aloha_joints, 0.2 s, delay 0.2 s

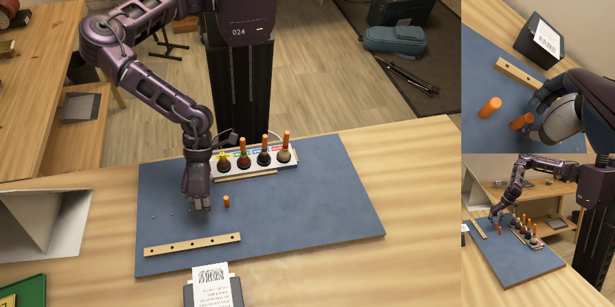R joints 103 42 -125 101 51 -56 92, 572 -192 78, 2 -1 -100, 97 -24 2, 20, tips 13 23 104, 20 56 105, 5 56 105, -9 34 55, -18 33 50. Torso joints 683. Base. Camera 914 -144 719, -59 4 -81, 15 99 -6
[1.791, 0.734, -2.174, 1.762, 0.888, -0.986, 1.604, 0.25, 0.013, 0.023, 0.104, 0.020, 0.056, 0.105, 0.005, 0.056, 0.105, -0.009, 0.034, 0.055, -0.018, 0.033, 0.050, 0.683, 0.000, 0.000, 0.000]

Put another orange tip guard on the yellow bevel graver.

[1.742, 0.728, -2.173, 1.744, 0.839, -0.971, 1.633, 0.09, 0.013, 0.029, 0.104, 0.020, 0.050, 0.105, 0.005, 0.046, 0.106, -0.009, 0.034, 0.055, -0.017, 0.033, 0.049, 0.683, 0.000, 0.000, 0.000]
